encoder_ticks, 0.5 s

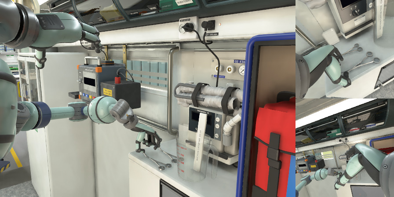R joints 82 21 -14 108 -88 83 -123, 411 -36 435, -25 81 -54, 76 51 42, 96, tips 15 -12 123, 21 106 124, 4 106 125, -13 107 122. L joints 51 74 -43 119 50 -85 83, 530 404 23, 14 -15 -98, -76 -65 -1, 28, tips 16 -17 107, 16 -76 108, 7 -43 75, -10 -40 66. Torso joints 451. Camera 651 -528 436, -13 97 -19, 99 14 0
2976,2283,1894,3282,1047,2995,648,96,15,-12,123,21,106,124,4,106,125,-13,107,122,2628,2890,1555,3404,2614,1087,2991,28,16,-17,107,16,-76,108,7,-43,75,-10,-40,66,451

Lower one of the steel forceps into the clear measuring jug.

2976,2283,1894,3282,1047,2995,648,96,15,-12,123,21,106,124,4,106,125,-13,107,122,2627,2890,1555,3402,2613,1089,2990,28,16,-17,106,16,-77,108,7,-43,75,-10,-40,67,451
